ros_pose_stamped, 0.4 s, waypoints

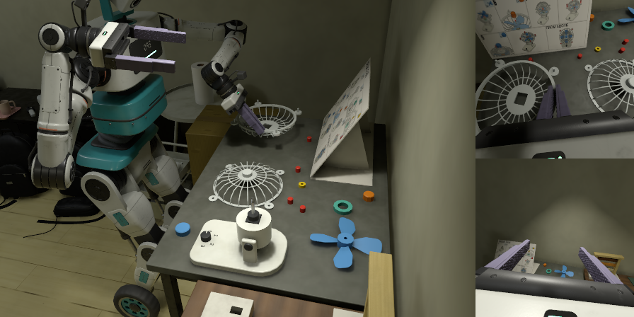R 414 -350 501, 96 22 -15, 20 -97 -14, 128. L 494 66 85, 60 1 -80, 3 -100 0, 7. Base. Camera 797 -1138 773, -26 80 -54, 96 27 -6
right_pose: {position: {x: 0.4141, y: -0.3502, z: 0.5009}, orientation: {x: -0.758, y: -0.032, z: -0.641, w: 0.118}}
right_gripper: {position: 0.1280}
left_pose: {position: {x: 0.4937, y: 0.0664, z: 0.0851}, orientation: {x: -0.948, y: -0.015, z: -0.319, w: 0.003}}
left_gripper: {position: 0.0074}
base: {forward: 0.0000, left: 0.0000, turn_left: 0.000}

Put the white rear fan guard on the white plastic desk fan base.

right_pose: {position: {x: 0.4140, y: -0.3501, z: 0.5009}, orientation: {x: -0.758, y: -0.032, z: -0.641, w: 0.118}}
left_pose: {position: {x: 0.4998, y: 0.0535, z: 0.2002}, orientation: {x: -0.927, y: 0.200, z: -0.311, w: -0.071}}
left_gripper: {position: 0.0000}
